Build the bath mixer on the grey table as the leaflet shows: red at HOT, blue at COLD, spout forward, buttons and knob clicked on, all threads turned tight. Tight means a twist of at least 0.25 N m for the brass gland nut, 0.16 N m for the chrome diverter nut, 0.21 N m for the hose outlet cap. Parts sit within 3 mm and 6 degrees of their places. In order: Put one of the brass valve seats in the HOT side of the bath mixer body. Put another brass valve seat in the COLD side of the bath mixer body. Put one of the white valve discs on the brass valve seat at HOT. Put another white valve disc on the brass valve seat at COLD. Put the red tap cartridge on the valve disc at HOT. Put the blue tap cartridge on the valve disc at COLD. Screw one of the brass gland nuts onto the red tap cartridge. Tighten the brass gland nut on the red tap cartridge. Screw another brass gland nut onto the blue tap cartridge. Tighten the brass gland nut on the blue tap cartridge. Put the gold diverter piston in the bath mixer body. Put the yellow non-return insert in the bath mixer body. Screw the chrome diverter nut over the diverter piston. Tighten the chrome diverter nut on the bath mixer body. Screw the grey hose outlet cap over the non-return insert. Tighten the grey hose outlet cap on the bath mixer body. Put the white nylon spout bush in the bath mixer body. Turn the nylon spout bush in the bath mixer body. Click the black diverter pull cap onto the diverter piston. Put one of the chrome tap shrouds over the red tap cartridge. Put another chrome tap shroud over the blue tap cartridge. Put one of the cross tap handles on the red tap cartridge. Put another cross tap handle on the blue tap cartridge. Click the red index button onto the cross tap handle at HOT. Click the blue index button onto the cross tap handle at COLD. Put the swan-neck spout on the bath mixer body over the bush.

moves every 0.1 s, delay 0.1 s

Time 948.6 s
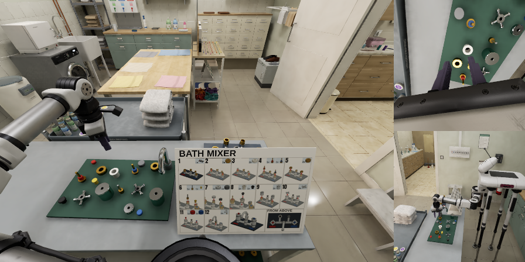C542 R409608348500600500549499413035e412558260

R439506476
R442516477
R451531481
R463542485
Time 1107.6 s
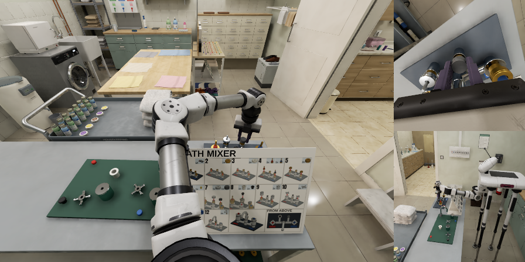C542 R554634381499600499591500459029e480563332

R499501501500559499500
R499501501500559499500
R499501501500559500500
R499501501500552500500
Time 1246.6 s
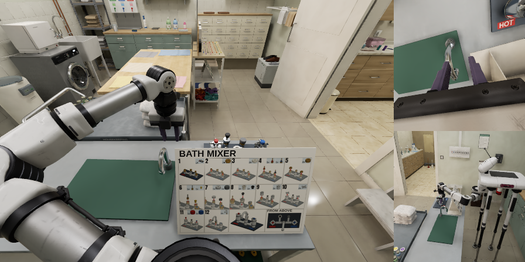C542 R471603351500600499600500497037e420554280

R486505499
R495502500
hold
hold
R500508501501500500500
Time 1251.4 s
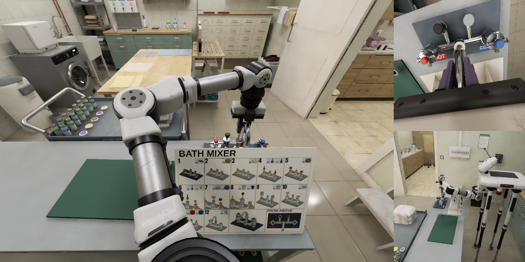C542 R543606365499600500600501498019e464551323

hold
hold
hold
R499503500
R499506500
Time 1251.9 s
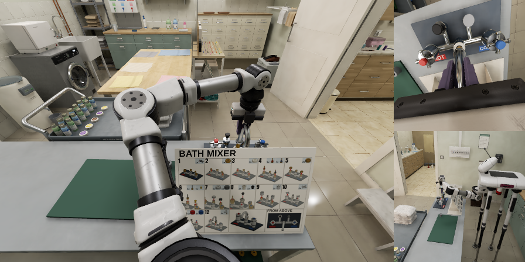C542 R543606365499600501600501497019e464552324

R500509500
R500508500
R500505500
hold
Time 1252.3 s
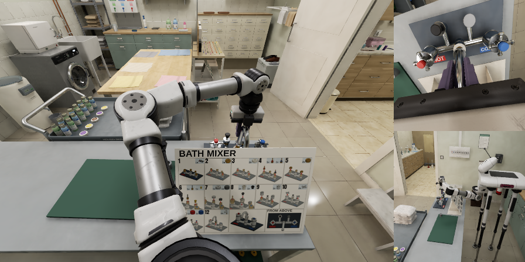C542 R543610365499600501600501497019e464553324

hold
hold
R500504500
R501510499
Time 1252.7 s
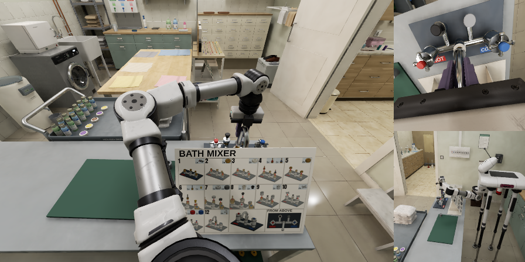C542 R543610365499600501600501497019e464553324

R501513499
R500512500
R500509499501500500500
R500505498503500500500
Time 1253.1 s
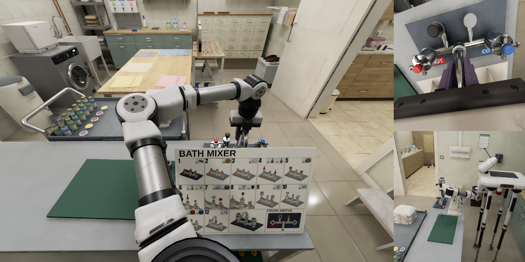C542 R543615365499600501600501497019e463555325

R500502497504500500500
R499501498504500499500
R500501498
R500500499502500500500
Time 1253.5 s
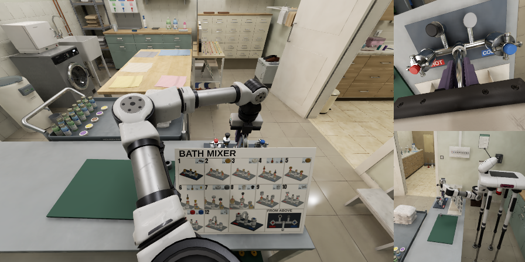C542 R543617364499600506600501497019e462555324

hold
hold
hold
hold
R500500500500500500518
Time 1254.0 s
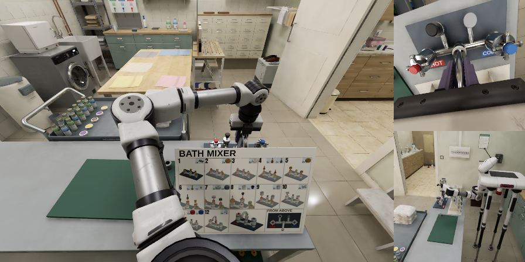C542 R543617364499600507600501497019e462555324

hold
hold
hold
hold
hold
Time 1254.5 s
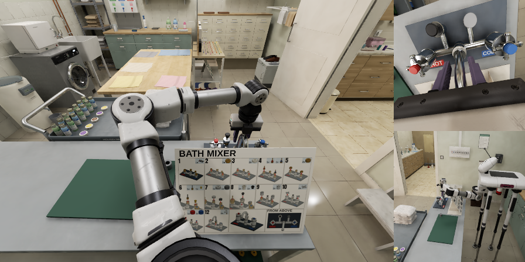C542 R543617364499600507600501497037e462555324

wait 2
R500490500
R500479500
R500468500
R499464499
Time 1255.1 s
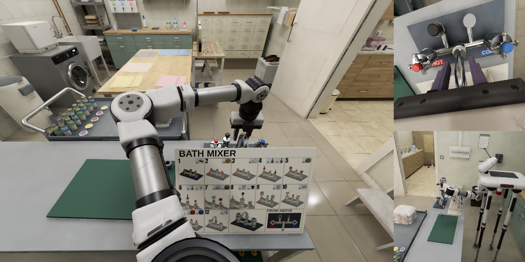C542 R543613364499600507600501497037e462553323

R498464499
R494468497500498500500
R481475491499491500500e486492489
R466481485498481500500e472503486
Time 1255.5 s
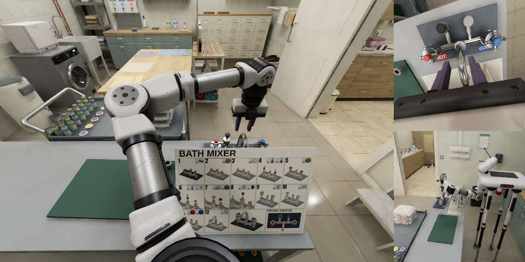C542 R542599364499600507600501498037e462546321

R455486481497470499500e463504480
R451489479496463499500e461496472
R450491478496460498500e462491466
R453493478496462498500
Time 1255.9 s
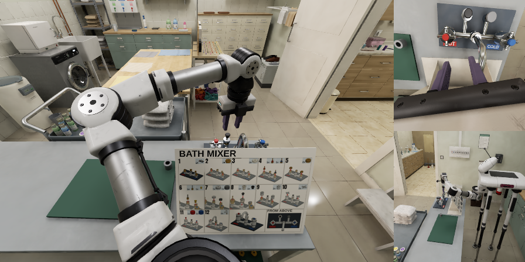C542 R527592357499600504594500534037e449546312

R461495482497473499500
R472497487498485500500
R485499493499494500500
hold
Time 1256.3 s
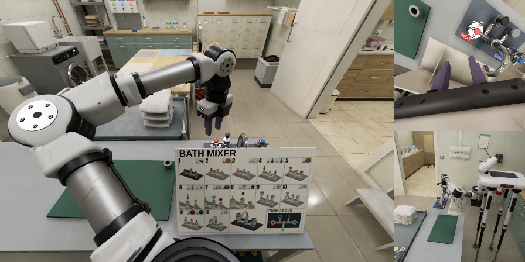C542 R511590349500600500574500568037e437543300

R499500500
hold
hold
hold
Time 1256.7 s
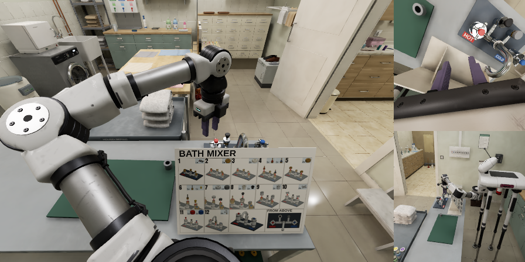C542 R509590348500600500573500569037e435543298

hold
hold
hold
hold
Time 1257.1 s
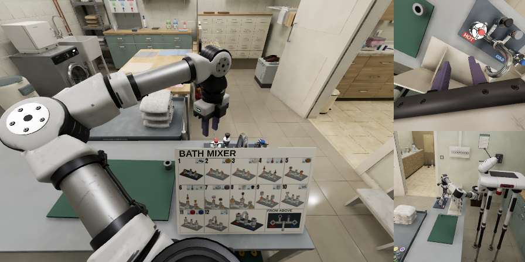C542 R509590348500600500573500569037e435543298

hold
hold
hold
hold
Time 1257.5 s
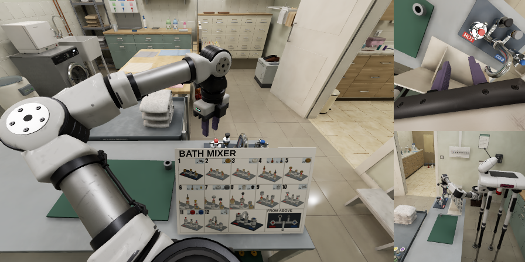C542 R509590348500600500573500569037e435543298

done
